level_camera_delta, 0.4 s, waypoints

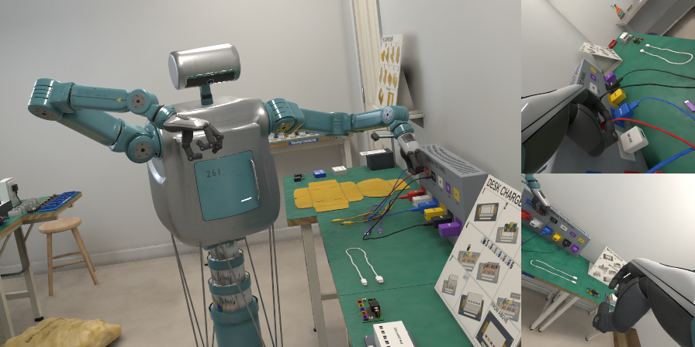R -173 253 1555, 25 97 -8, 91 -26 -32, 18, tips 17 24 106, 17 70 108, 7 44 74. L 428 463 1903, 10 99 -10, -14 12 98, 0, tips 18 -38 106, 19 -53 108, 7 -44 70. Base. Camera 1424, -3 20 98, 99 15 0

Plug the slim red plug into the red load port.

R500500500500500500501t500500500i500500500m500500500 L500500500499500501500t501494497i501506496m500500496 B500500500
